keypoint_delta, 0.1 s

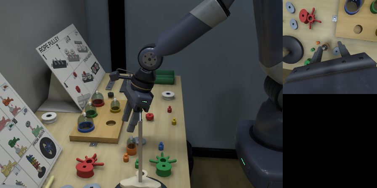R -41 463 715, -31 95 -9, -30 -1 95, 53. Base. Camera 558, 0 45 89, 100 0 0

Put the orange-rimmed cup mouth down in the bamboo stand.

R506510480502499498499500497 B500500500
